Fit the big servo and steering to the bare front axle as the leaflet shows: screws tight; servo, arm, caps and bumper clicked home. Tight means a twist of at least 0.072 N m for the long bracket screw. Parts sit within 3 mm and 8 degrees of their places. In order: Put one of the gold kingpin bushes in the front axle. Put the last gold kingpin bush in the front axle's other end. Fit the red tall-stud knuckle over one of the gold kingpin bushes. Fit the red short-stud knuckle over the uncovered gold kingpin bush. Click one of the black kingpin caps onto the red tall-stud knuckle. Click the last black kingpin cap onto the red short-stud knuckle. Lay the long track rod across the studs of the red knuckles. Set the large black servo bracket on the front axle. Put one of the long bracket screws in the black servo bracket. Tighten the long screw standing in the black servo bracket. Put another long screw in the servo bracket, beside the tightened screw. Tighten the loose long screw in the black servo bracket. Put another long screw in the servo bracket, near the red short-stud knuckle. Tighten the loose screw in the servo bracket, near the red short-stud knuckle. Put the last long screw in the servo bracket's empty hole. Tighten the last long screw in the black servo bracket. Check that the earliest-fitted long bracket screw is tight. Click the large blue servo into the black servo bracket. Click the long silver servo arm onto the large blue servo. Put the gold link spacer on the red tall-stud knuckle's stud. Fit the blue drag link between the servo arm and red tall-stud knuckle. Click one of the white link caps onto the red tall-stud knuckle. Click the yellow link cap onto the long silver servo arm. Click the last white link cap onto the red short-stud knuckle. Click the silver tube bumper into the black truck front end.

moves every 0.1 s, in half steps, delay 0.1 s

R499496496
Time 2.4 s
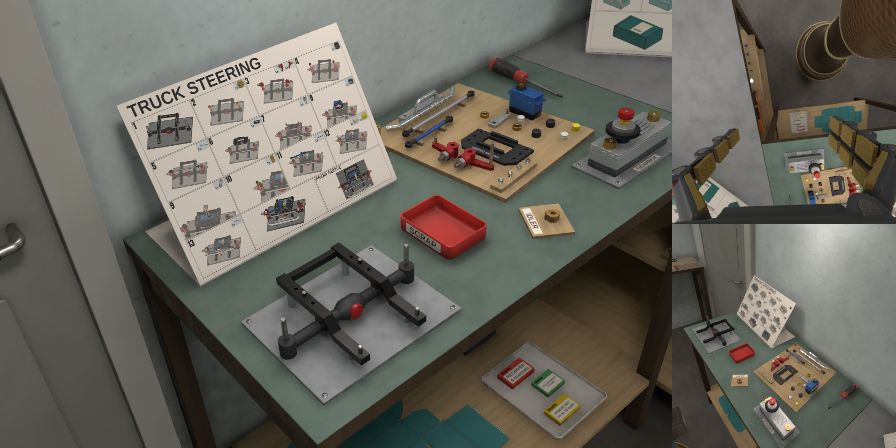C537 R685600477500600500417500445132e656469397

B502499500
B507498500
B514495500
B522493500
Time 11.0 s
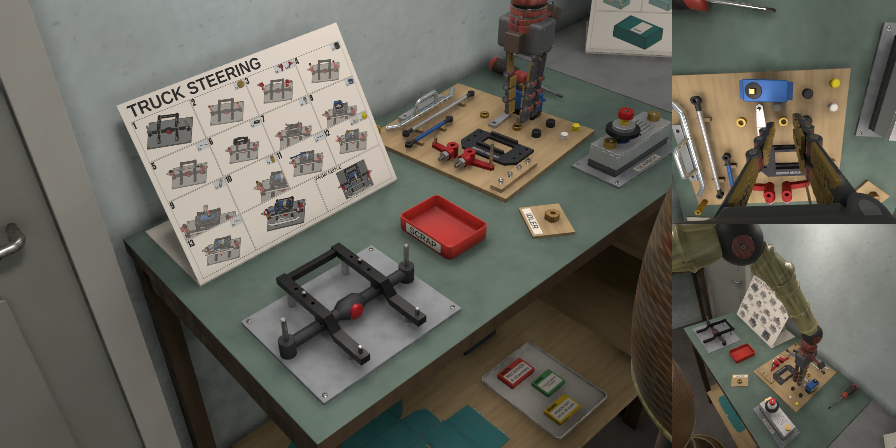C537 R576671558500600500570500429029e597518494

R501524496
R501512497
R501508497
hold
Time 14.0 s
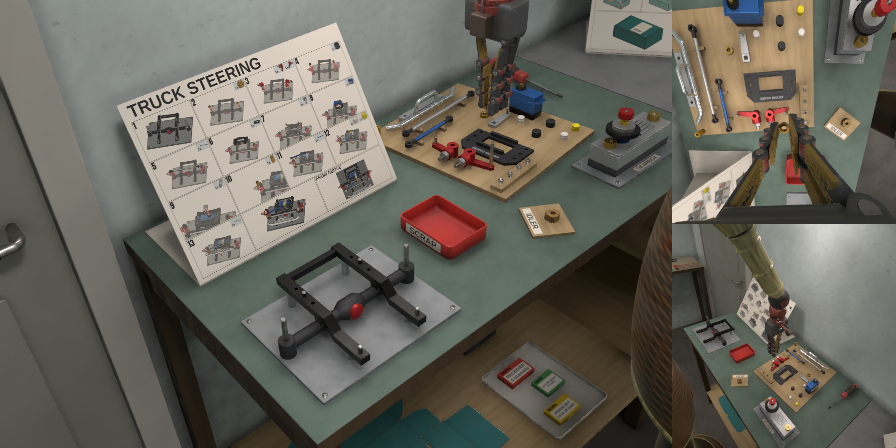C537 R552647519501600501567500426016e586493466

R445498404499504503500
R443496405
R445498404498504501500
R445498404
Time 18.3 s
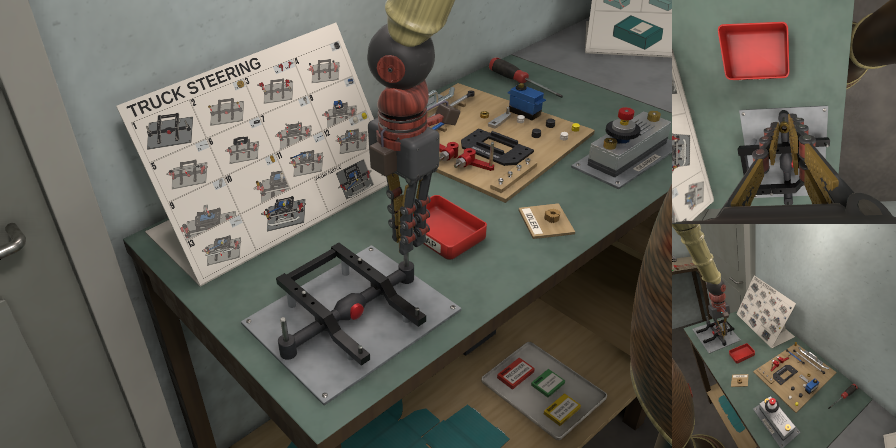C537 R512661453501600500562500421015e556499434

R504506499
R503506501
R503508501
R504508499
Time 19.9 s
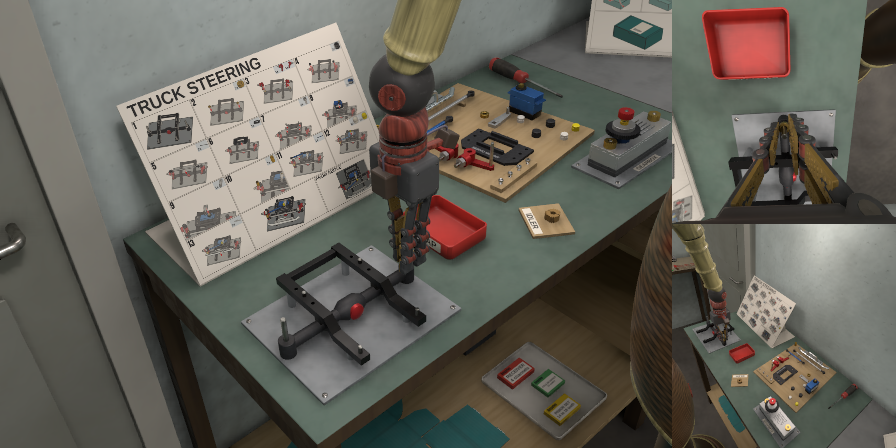C537 R512671453501600500562500421015e552506436

R502502499
R502496499
hold
hold
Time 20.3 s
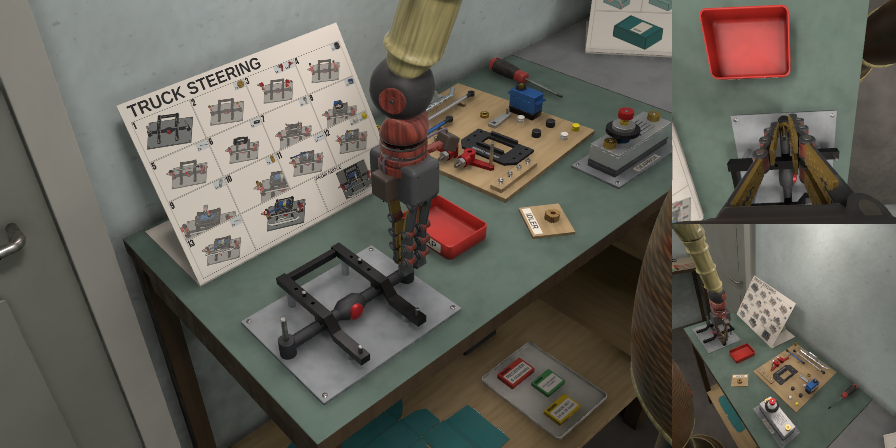C537 R512671453500600500562500421015e551506436

hold
hold
hold
R504496501500500500507
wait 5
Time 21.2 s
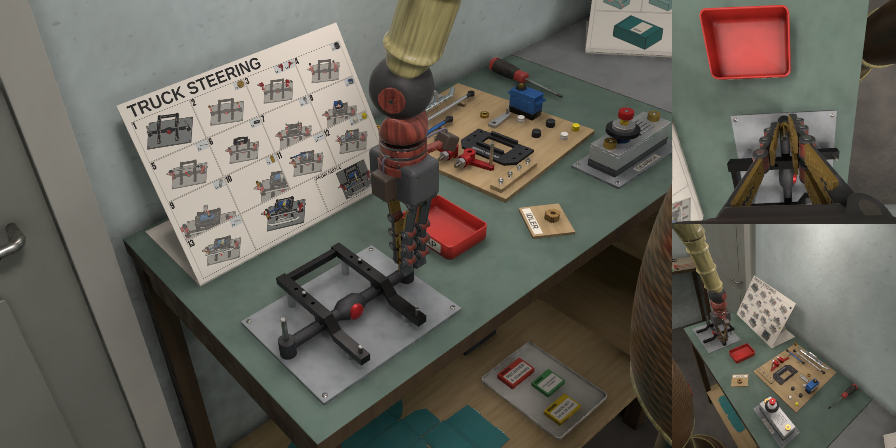C537 R512671453501600500562499421015e551506436

hold
R502496499
hold
hold
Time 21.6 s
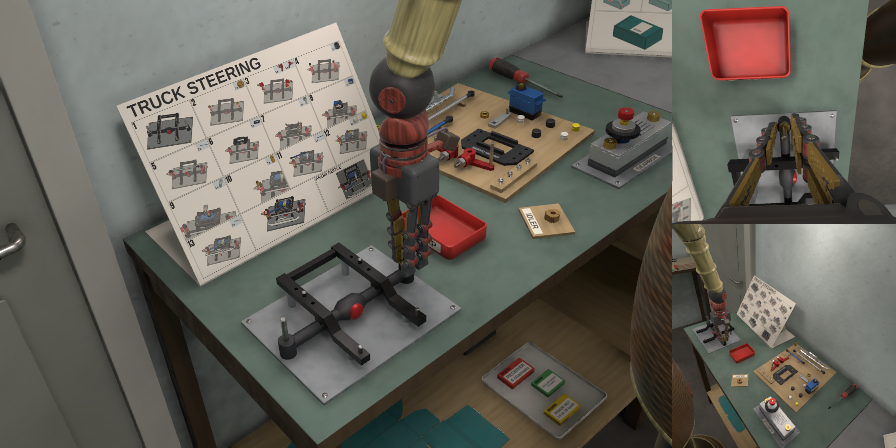C537 R512671453501600500562499421022e551506436

hold
hold
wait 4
R504482499
R504464499
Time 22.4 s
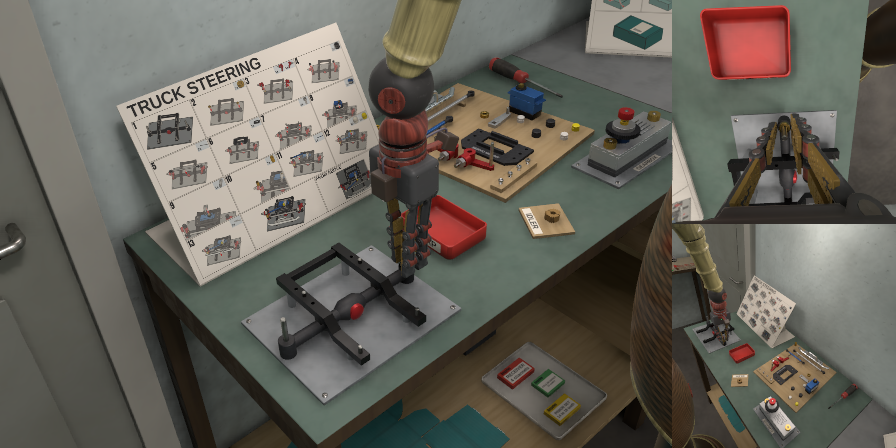C537 R512671453501600500562499421022e551506436

R503436501
R506416505500502500506
R511408522500508500500
R522418543500516500500
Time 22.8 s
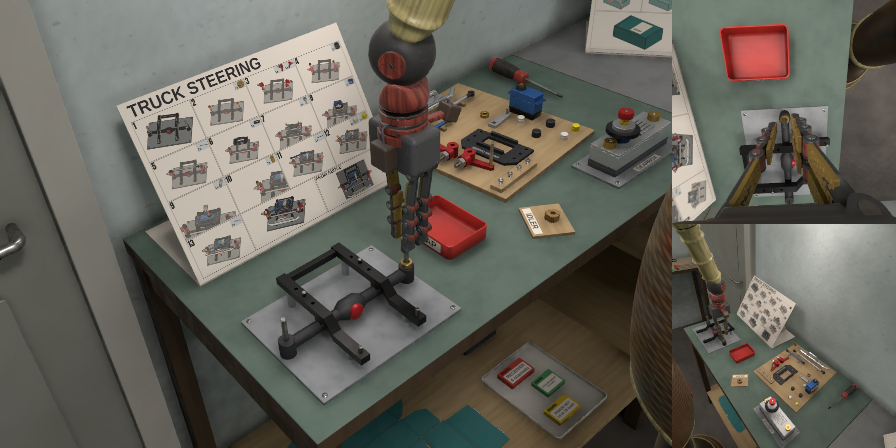C537 R512657453500600500561500421022e558498434

R531442572500526500500
R539466590500532500500
R543486602499536498500
R546494605499536498500
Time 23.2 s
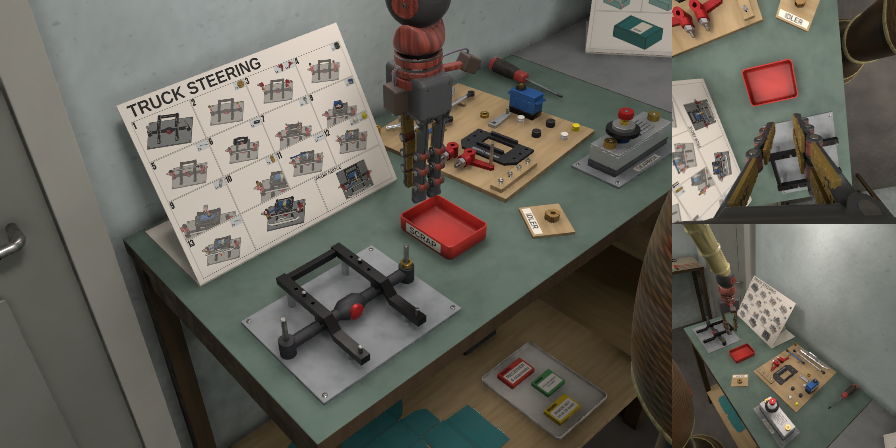C537 R519647469500600500544500410028e568490439

R548498605500536500500
R546496605502538499500
R547498603502538499500
R546498605502536499500
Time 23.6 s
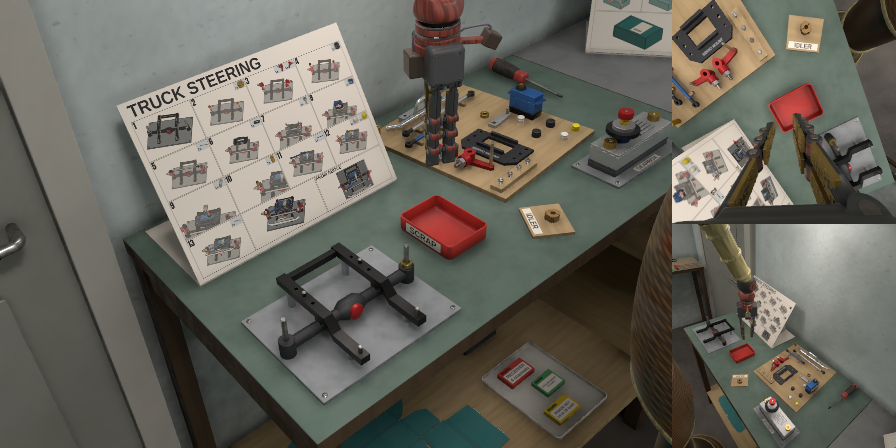C537 R528647492500600499518499402028e573491451

R546498605502536499500
R546498605502538499500
R546498605504538499500
R546498605504538499500
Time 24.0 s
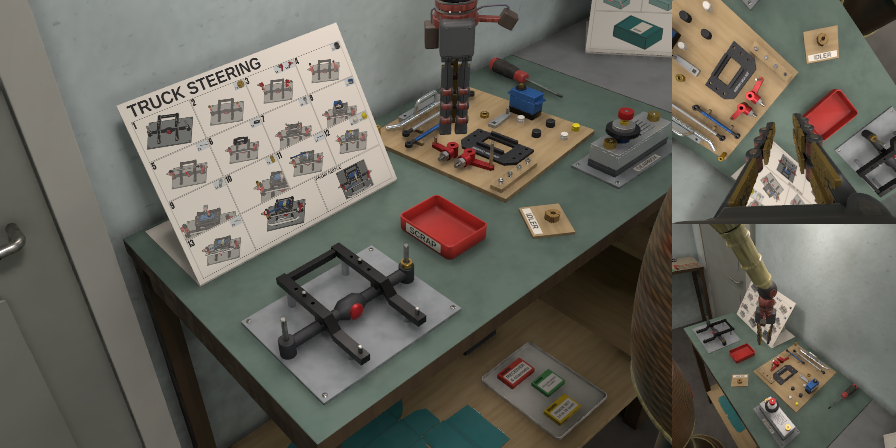C537 R539647517500600499488499401028e580496465

R546496605502536499500
R548498605502536499500
R546498605502536499500
R545498603502538499500
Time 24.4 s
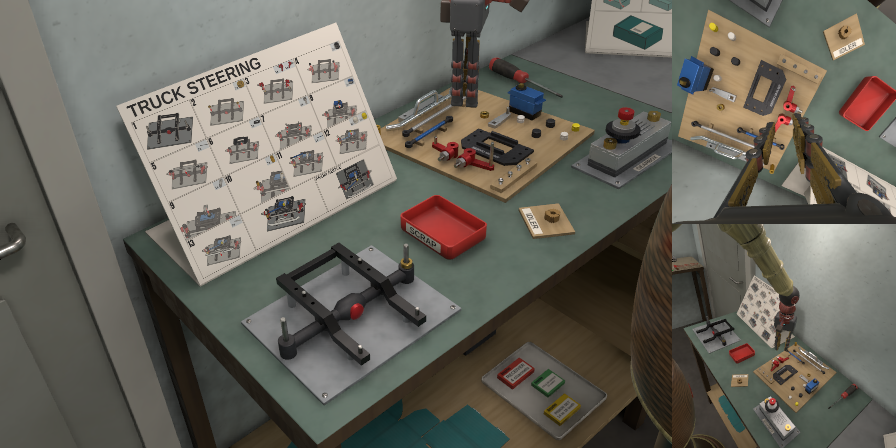C537 R547647536500600499465499406028e584500474

R545498603502538499500
R545500603502536499500
R544510599502534499500
R541520590502532499500
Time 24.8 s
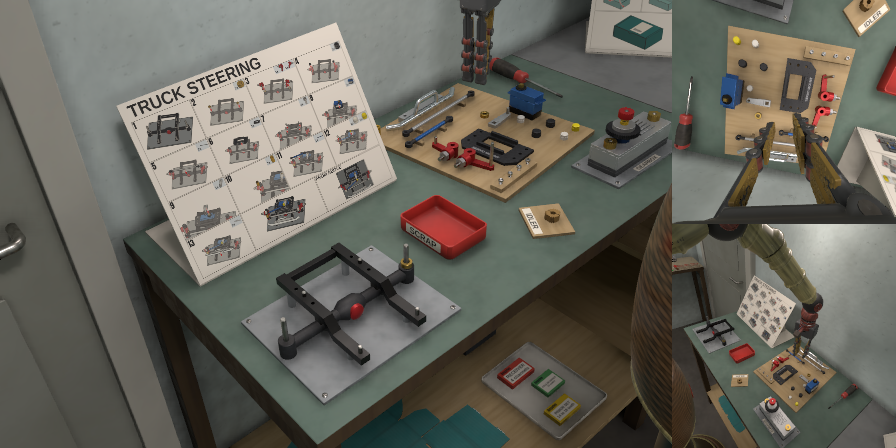C537 R557647559500600499441499419028e590508485

R531532566502524499500
R520540542502516499500
R508538518
R501528504
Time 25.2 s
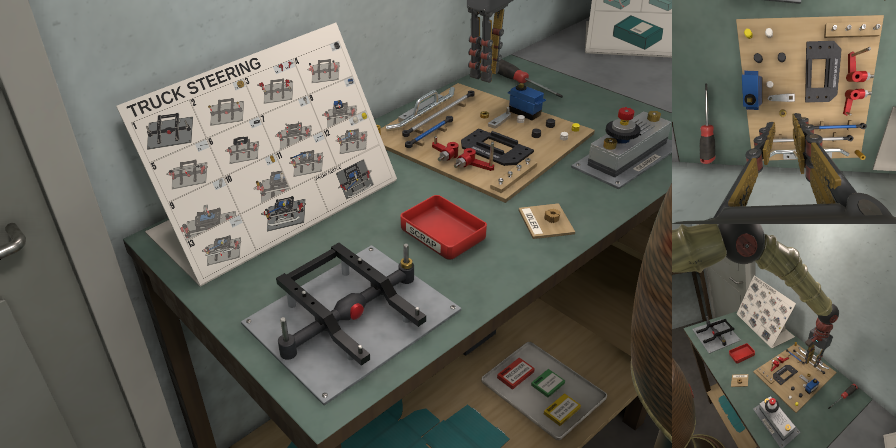C537 R563655572500600499429499430028e592519494

R499516496
R498508494
R501502496
R501500497
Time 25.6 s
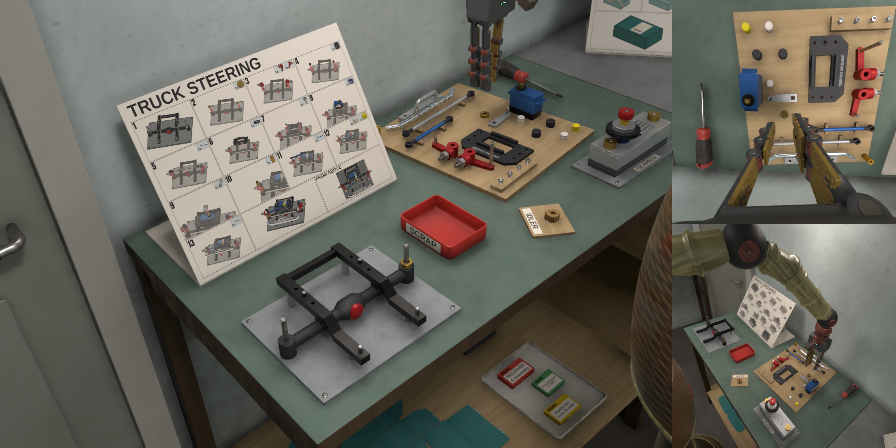C537 R563659572500600500429500429028e592522496

hold
hold
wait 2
R499496496
R498496494
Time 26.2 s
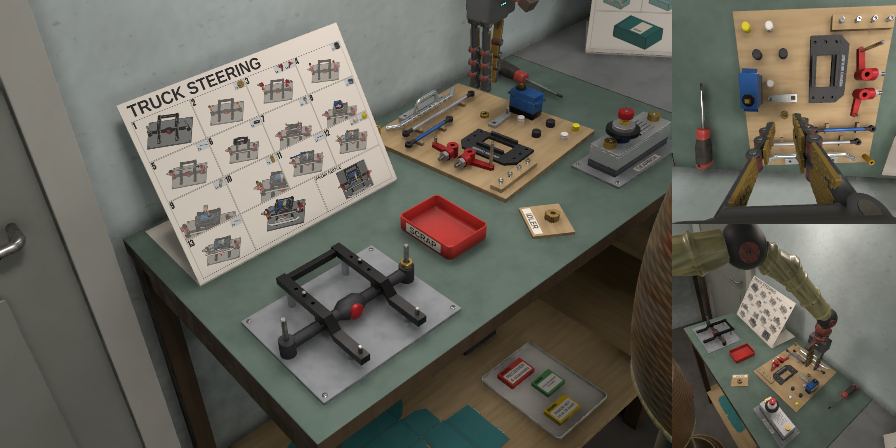C537 R563659572500600500429500429028e592523496

R498496494
hold
hold
hold
R501508497
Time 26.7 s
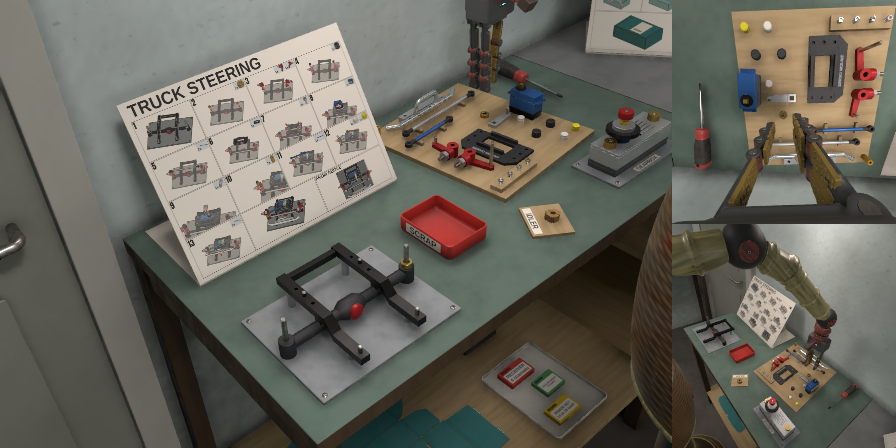C537 R562659572500600500429500429028e592522496

R501522497
R501540497500502500500
R500550500
R501554497
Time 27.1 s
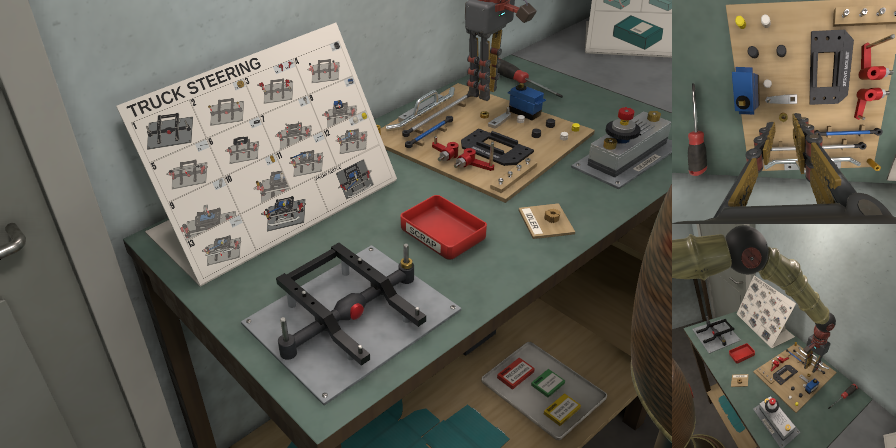C537 R562666572500600499429500430028e591526497

R501546497
R501532496
R501518496
R501508497
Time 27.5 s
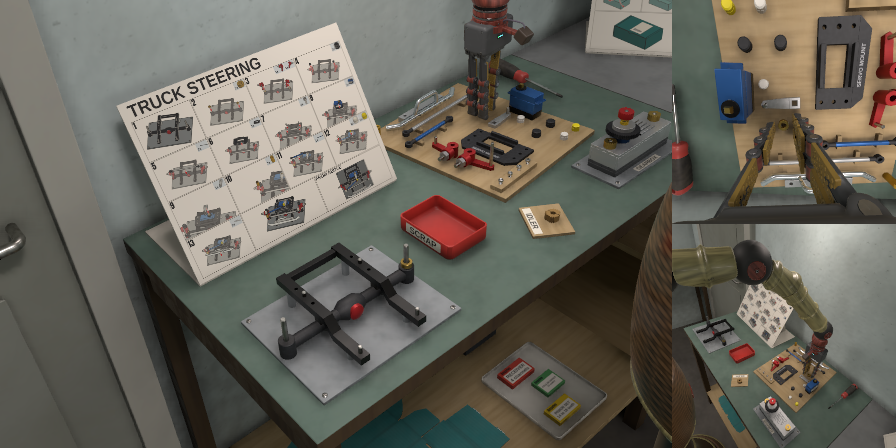C537 R562675572500600499429500430028e590533500

R501506497
hold
R499500498
R501498497500500500484
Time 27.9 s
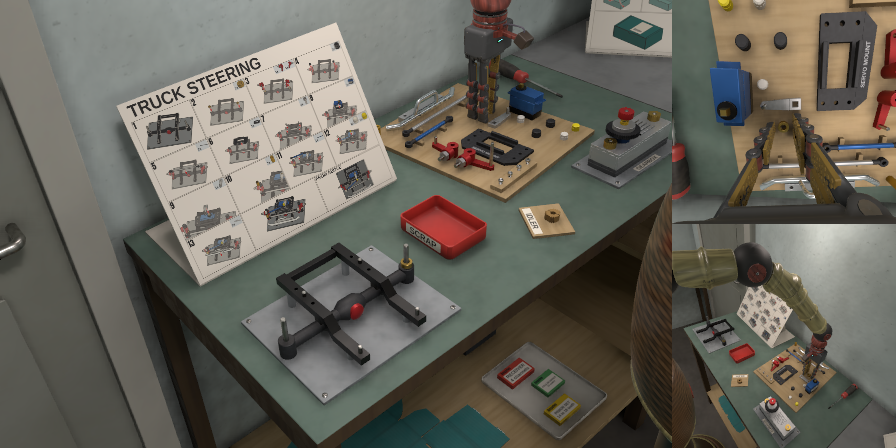C537 R562677572500600500429500430028e590535500

hold
hold
hold
hold
R499496498
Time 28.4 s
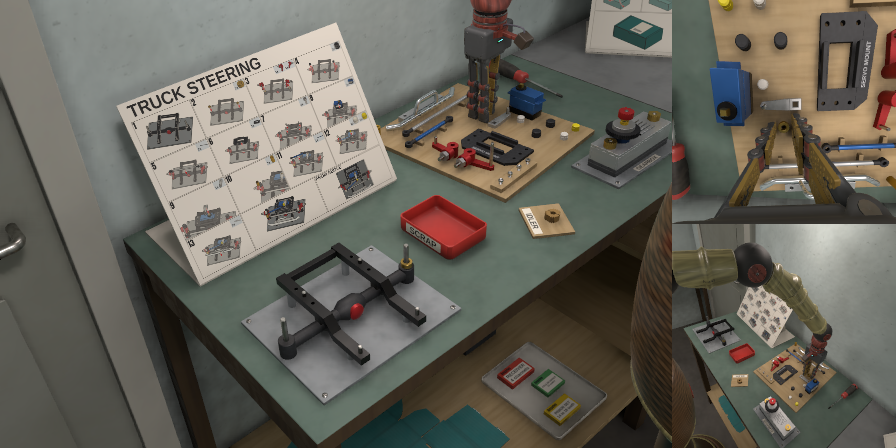C537 R562677572500600499429500430021e590535500

hold
hold
hold
R501482497
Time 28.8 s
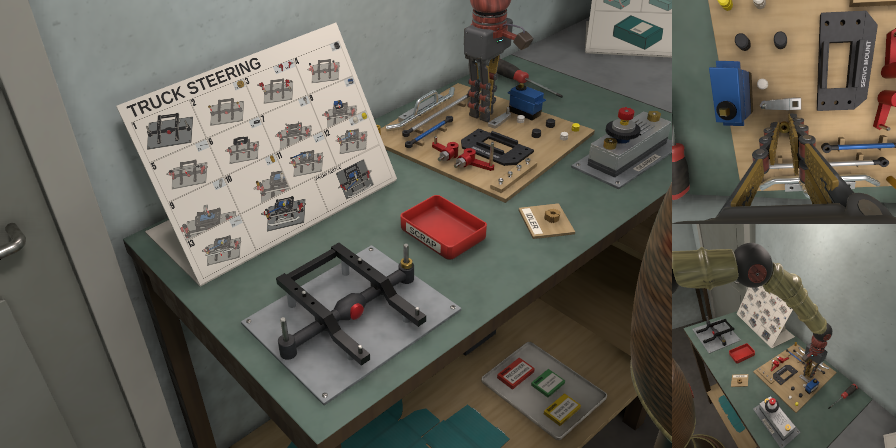C537 R562677572500600499429500430016e590535500

R501466497
R501438497
R501416496
R495400491
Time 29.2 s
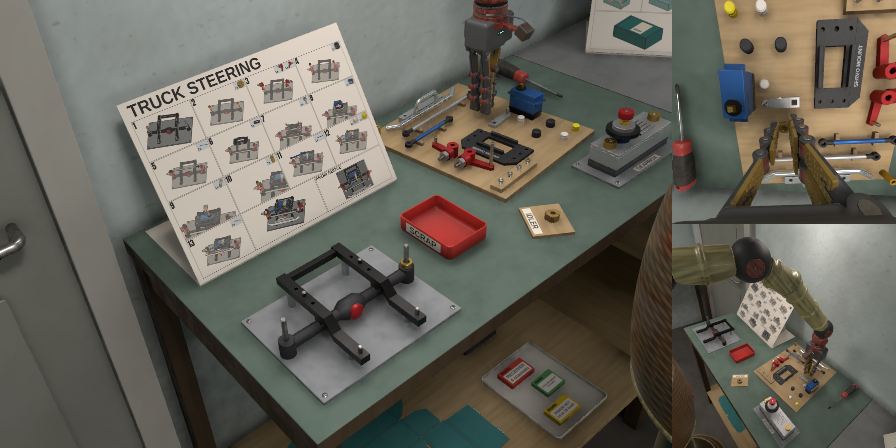C537 R562671572500600500429500430015e591530499

R489400478
R475416455500498500500
R460436433
R450462413
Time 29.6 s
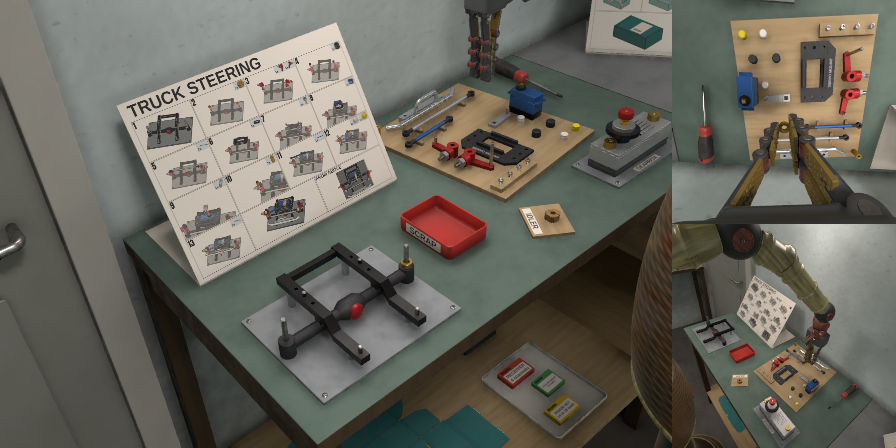C537 R560651568500600500429500430015e591515491

R443478407
R444490402497498499500
R444494402
R444496402
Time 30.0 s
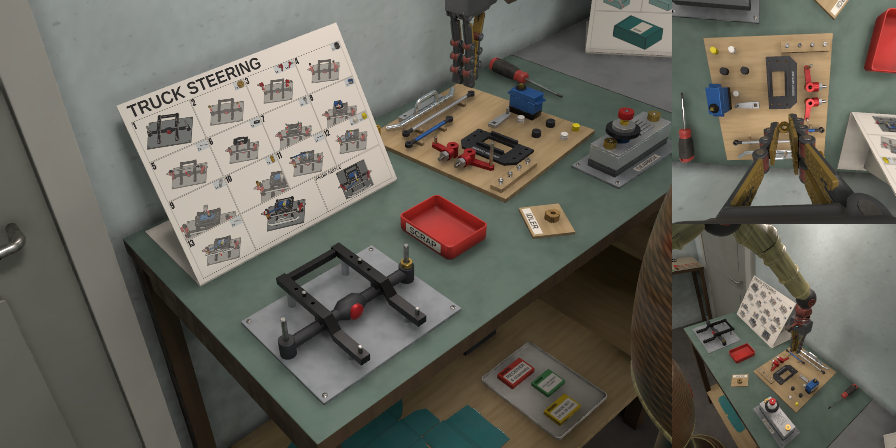C537 R547646546501600501430501429015e584504478

R444498402
R447496404
R447496404499498503500
R447496404
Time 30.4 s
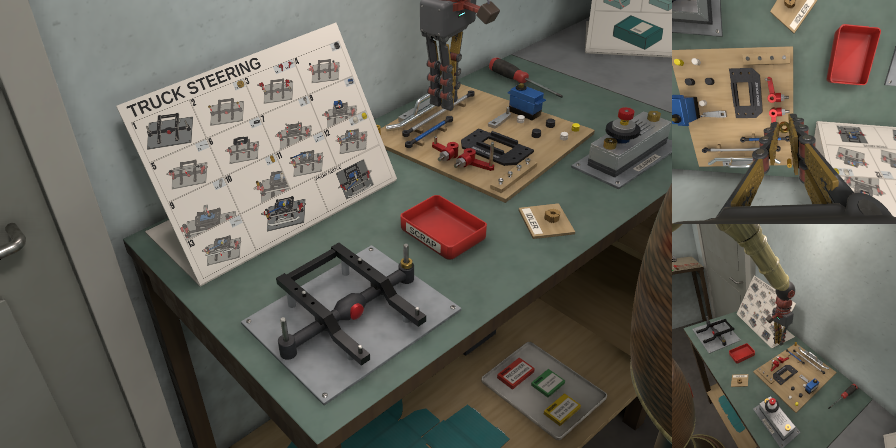C537 R536646528501600500430501429015e579500470

R447496404498498501500
R447496404
R445498406498498501500
R445496406
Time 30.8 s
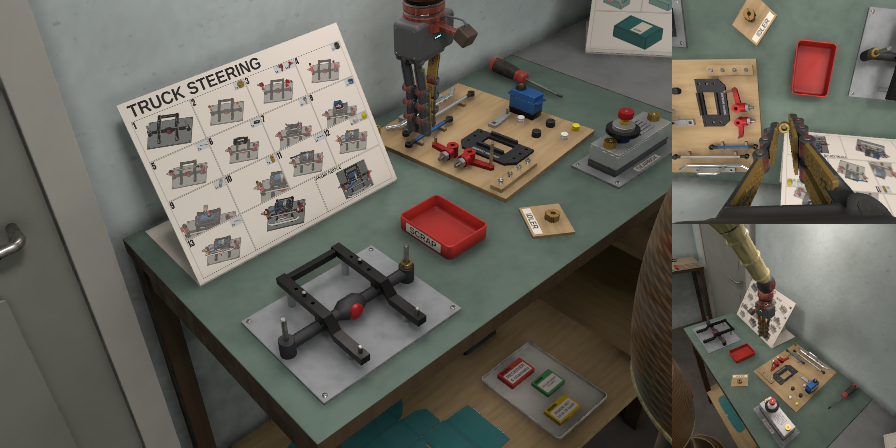C537 R523646508501600500431501428015e572497459

R447496404
R447496404
R447498404498498501500
R445496404
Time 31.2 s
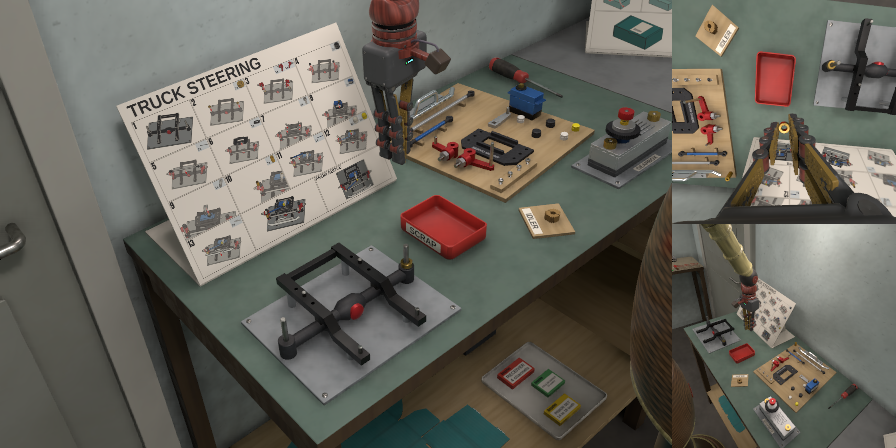C537 R511646488501600500431501427015e565496449

R445496404
R447496404499498503500
R447496406
R447496406
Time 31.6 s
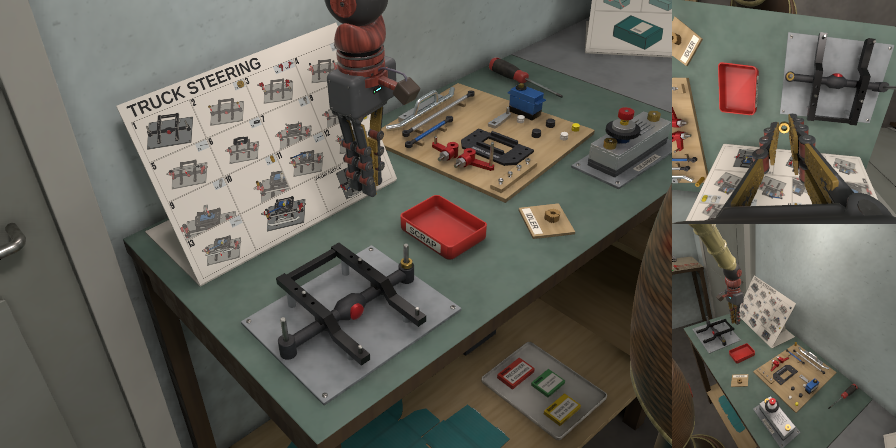C537 R498646467501600500432501427015e559496438

R445496404
R445496404500498500500
R445498404
R445498404
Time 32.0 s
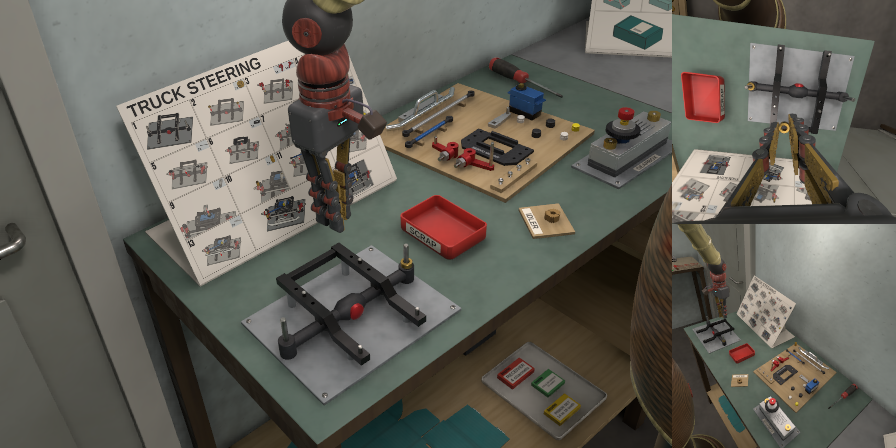C537 R486646447501600500433501426015e552498427

R447500406
R449508411499498503500
R455518418
R466528437
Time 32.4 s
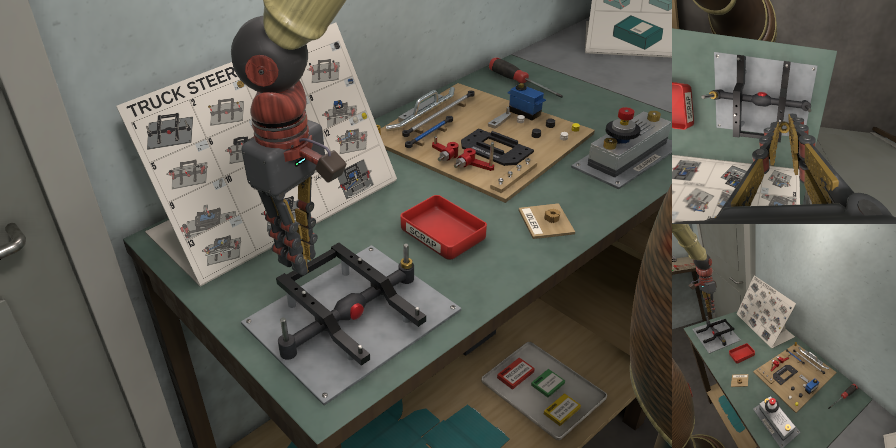C537 R474648427501600501434501425015e546502416

R477534459
R491532480
R500524494
R504514501
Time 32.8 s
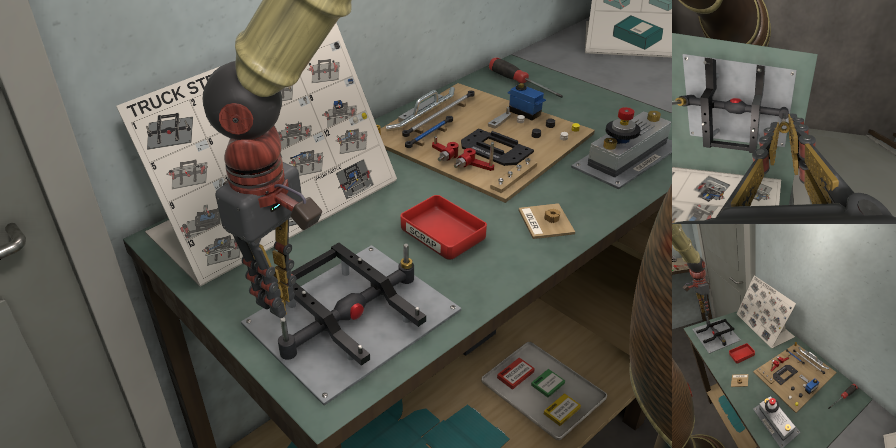C537 R468655417501600500434501425015e540509411

R503506501
R502502499
hold
R504498499
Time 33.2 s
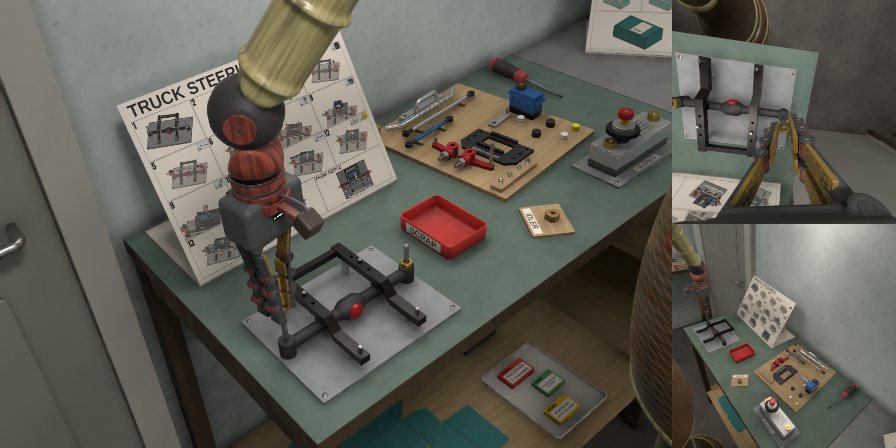C537 R468658417500600500434500425015e539510411

hold
hold
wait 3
R504498501
hold
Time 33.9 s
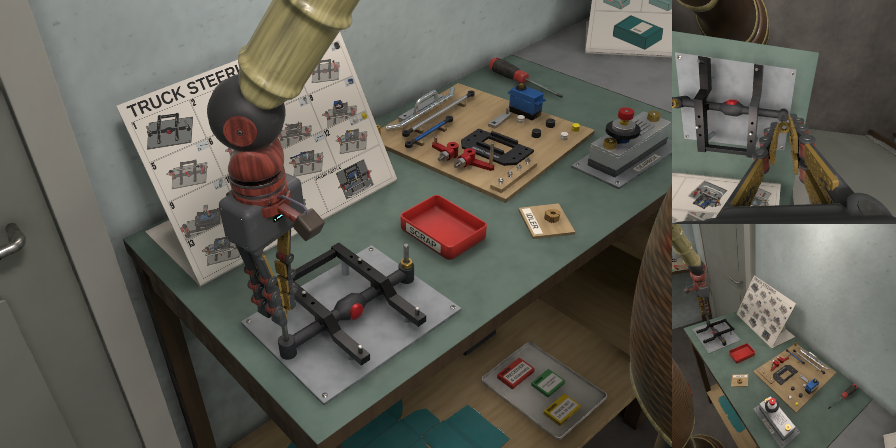C537 R468658417500600500434500425015e539510411

R505496503
R504494501
hold
hold
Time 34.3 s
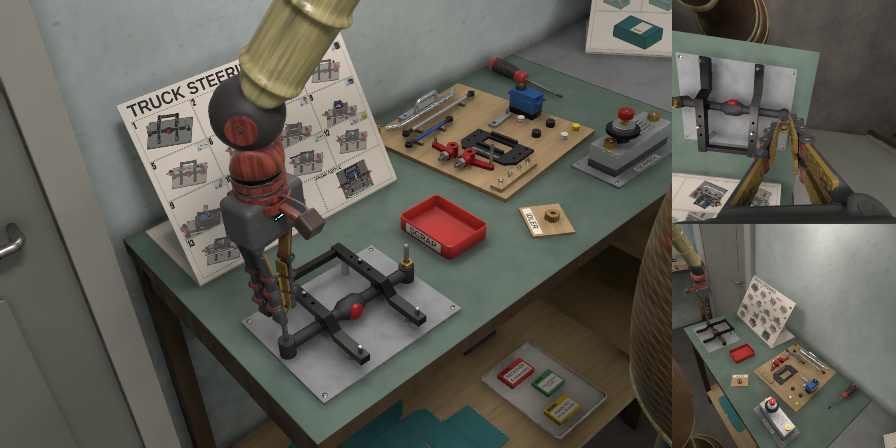C537 R468658418500600500434500425015e539510412

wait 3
R504498499
R504502499
R504506499
R502508499
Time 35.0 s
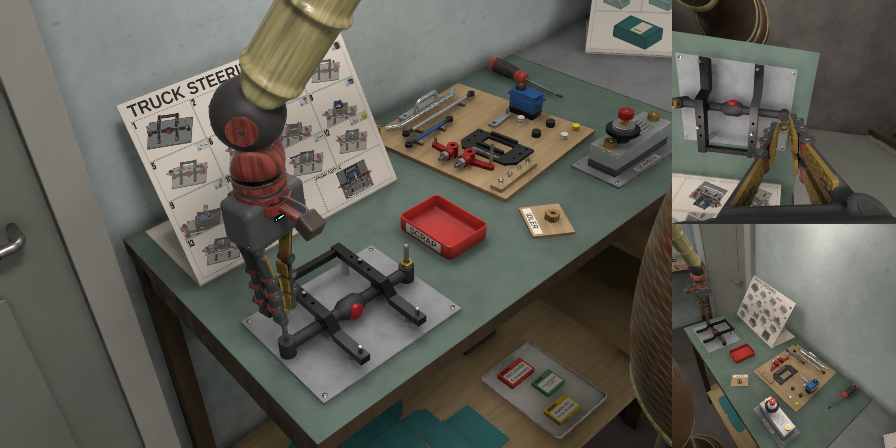C537 R468658417500600500434500425015e539511412

R502508499
R504508499
R504506499
R504506499
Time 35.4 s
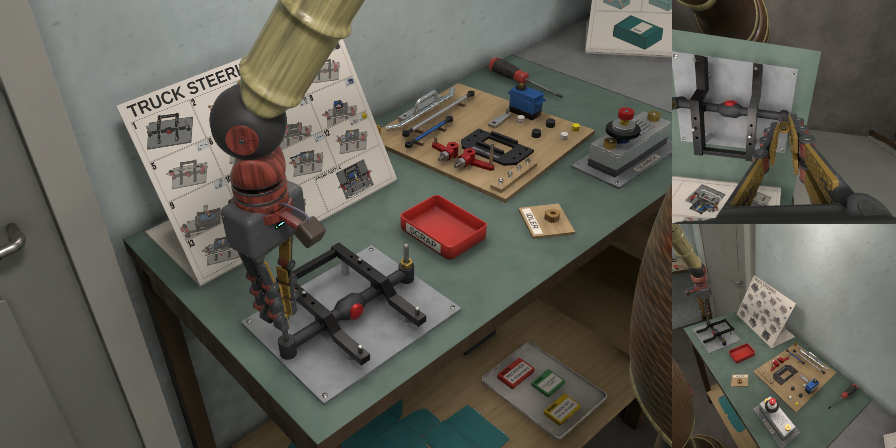C537 R468661417500600500434500425015e538512412

R504506499
R504510499
R504508499
R504508499
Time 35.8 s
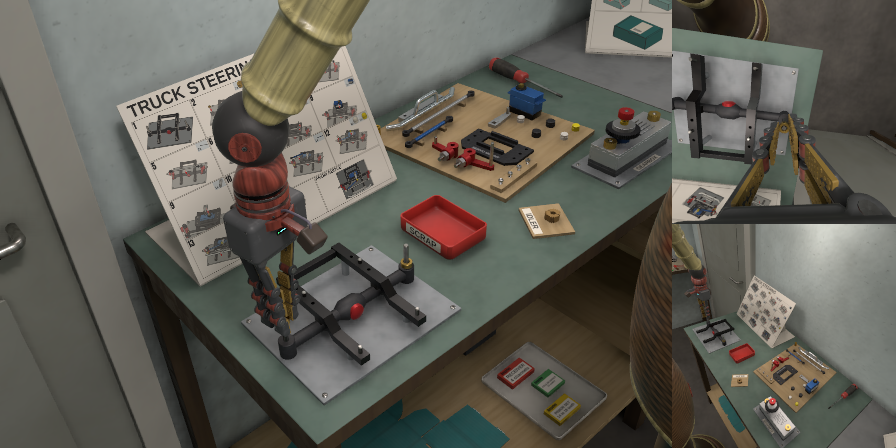C537 R468663417500600500434500425015e537514412

R504508499
R504508499
R504506499
R504506499
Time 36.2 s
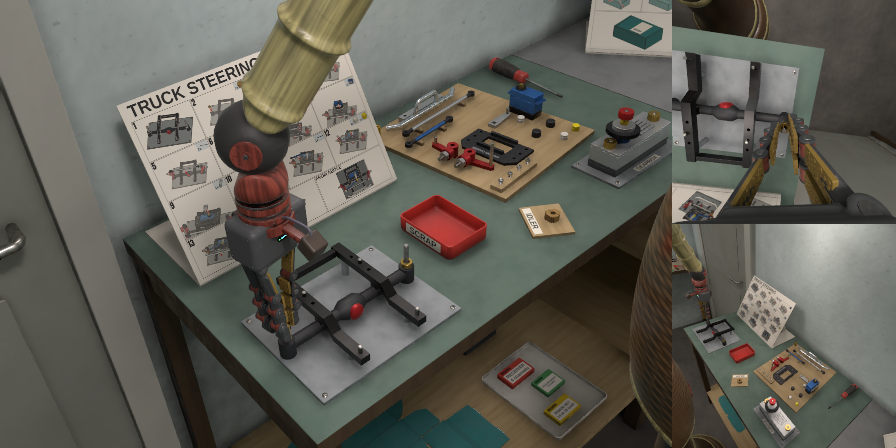C537 R468666417500600500434500425015e536515412

R502508499
R502508499
R502508499
R504506499
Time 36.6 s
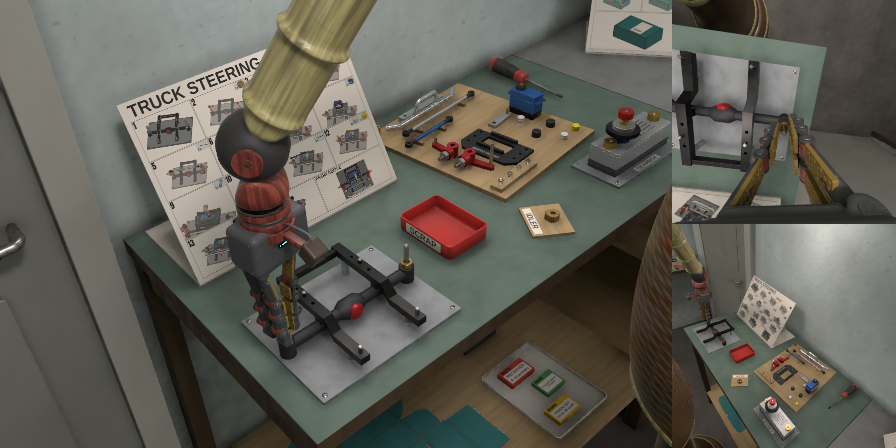C537 R468668417500600500434500425015e535517412

R504508499
R504508499
R504506499
R504504499
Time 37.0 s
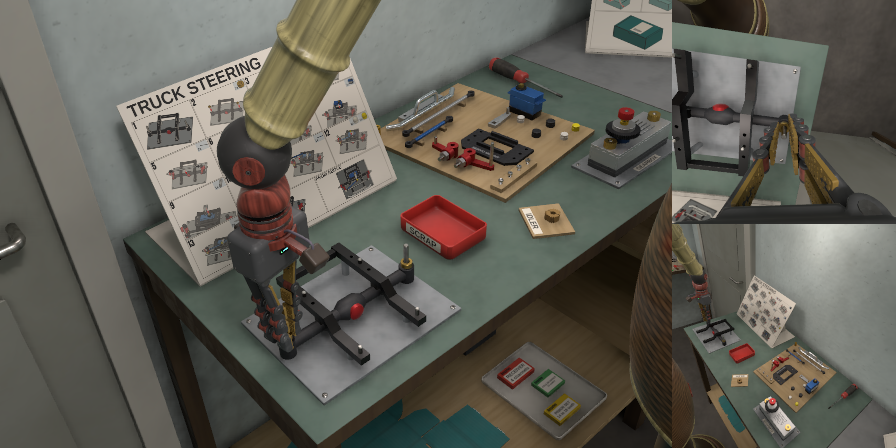C537 R468671417500600500434500425015e534519412

R504502499
R504502499
hold
hold
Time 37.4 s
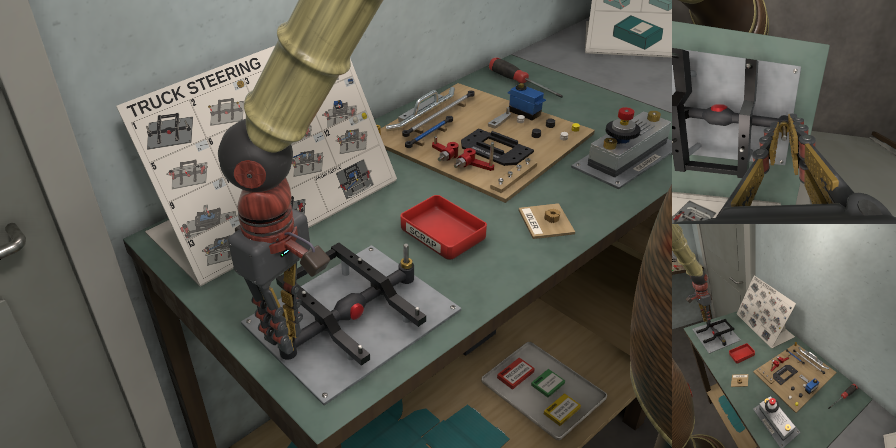C537 R468671417500600500434500425015e534519412

R504500499500500500507
R504496499
hold
hold
hold
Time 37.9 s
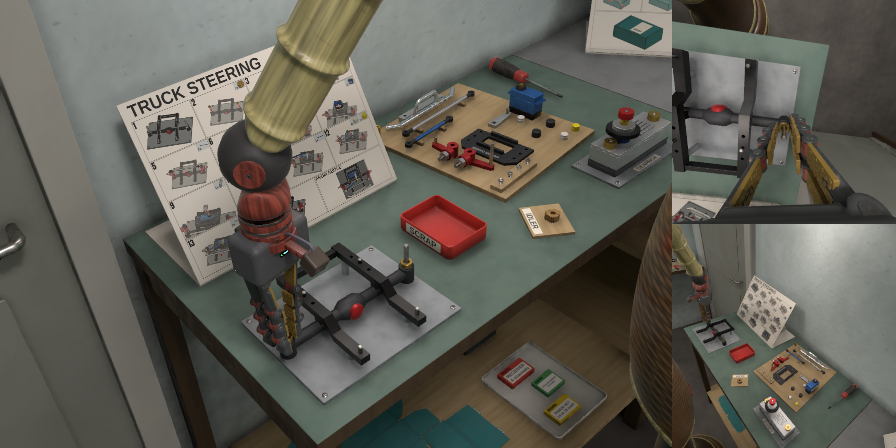C537 R468671417500600500434500425023e534519412

hold
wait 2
R502484499
R502466499
R503438501
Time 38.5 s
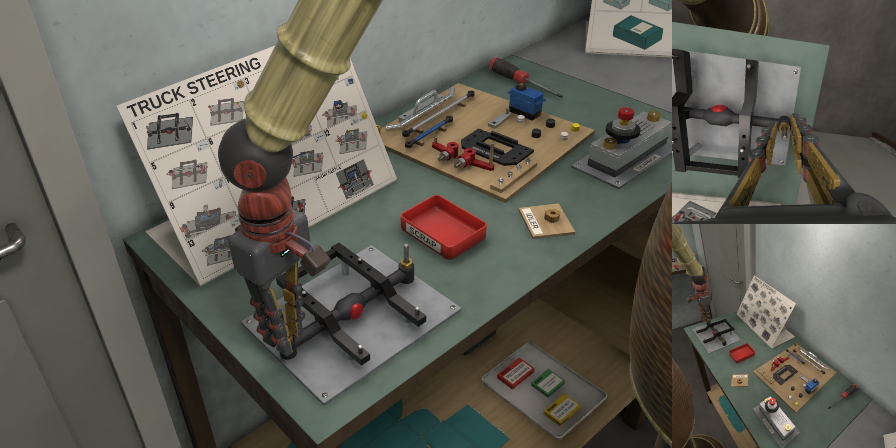C537 R468670417500600500434500425022e535517412

R508420506500500500493
R517412520
R533420538499498498500
R550440560
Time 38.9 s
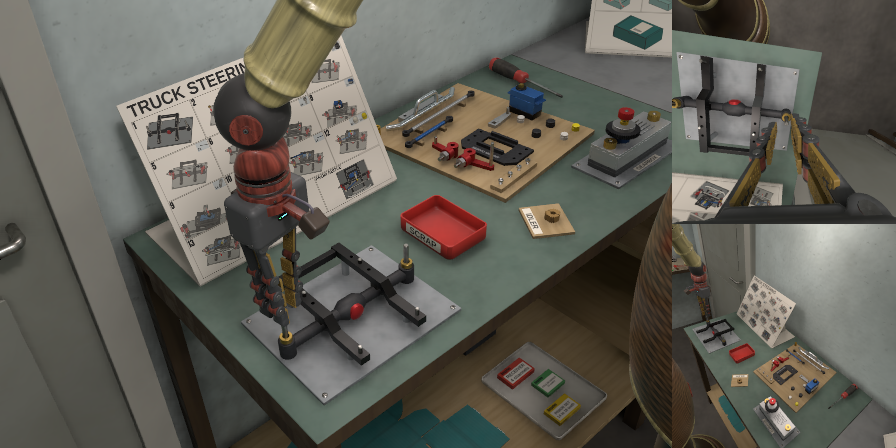C537 R470656419499600500434500425022e541508412

R564462576
R571480585
R571490587
R571496587502498499500
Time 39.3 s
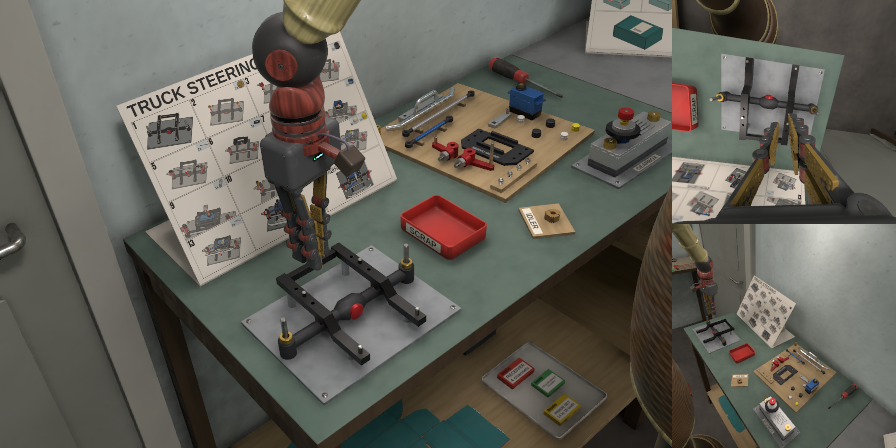C537 R482647434500600499434499425015e550499420

R573498584
R571496585
R573496586
R571496587500498500500
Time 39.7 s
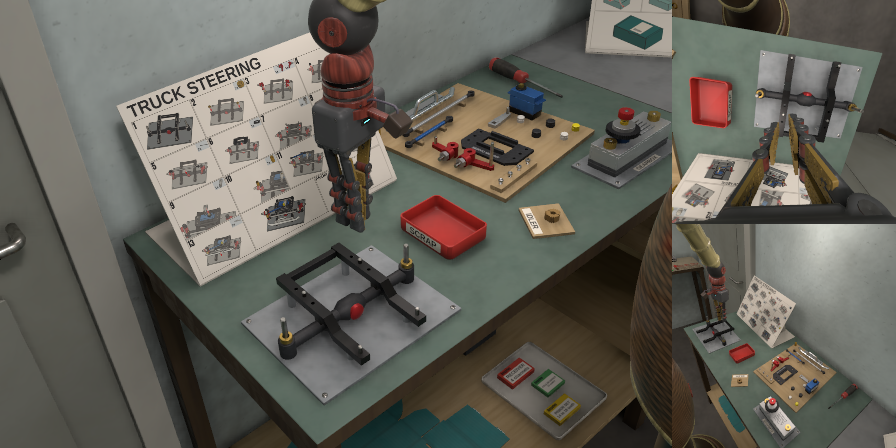C537 R496647452500600500435500424015e558495430

R571498587
R573496586
R573496584
R571496585502498499500
